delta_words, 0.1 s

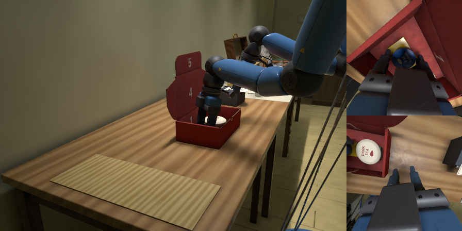R 256 257 1129, -30 94 16, 16 -12 98, 32. L 107 359 939, -16 99 -4, -28 0 96, 72. Base. Camera 396, -1 31 95, 100 2 0

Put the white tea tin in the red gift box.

R right 0 L up 4 tipaway 0 B500500500
